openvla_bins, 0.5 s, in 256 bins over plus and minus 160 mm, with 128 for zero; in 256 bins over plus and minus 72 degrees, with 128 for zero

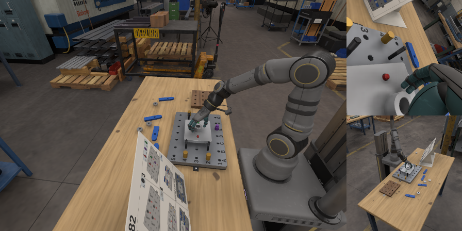R 123 60 830, 0 71 70, -91 28 -29, 55, tips 12 5 104, 17 73 105, 3 73 105. Base. Camera 633, -1 -79 -61

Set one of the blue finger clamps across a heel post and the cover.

111 102 112 126 134 132 117 128 136 128 129 122 128 128 123 127 128 128 128
